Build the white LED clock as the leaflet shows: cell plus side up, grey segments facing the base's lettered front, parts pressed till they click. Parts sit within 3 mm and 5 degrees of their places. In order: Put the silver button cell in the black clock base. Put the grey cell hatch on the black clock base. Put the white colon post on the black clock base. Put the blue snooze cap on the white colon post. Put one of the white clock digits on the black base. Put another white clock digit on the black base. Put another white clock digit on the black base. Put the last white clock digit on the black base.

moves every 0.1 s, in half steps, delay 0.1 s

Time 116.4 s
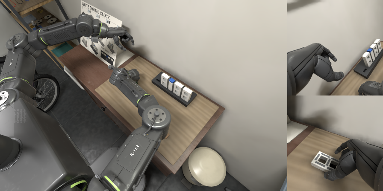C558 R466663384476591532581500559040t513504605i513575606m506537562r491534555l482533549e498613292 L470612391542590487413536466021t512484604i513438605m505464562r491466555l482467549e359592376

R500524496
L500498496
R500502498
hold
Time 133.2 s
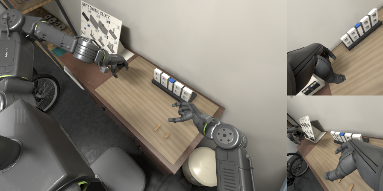C558 R515624308411542518530525592041t512503605i512576606m505537562r492534555l482533550e529610206 L461624361501600496429498430033t513492604i513429606m505464562r492467555l482467550e374569376

done
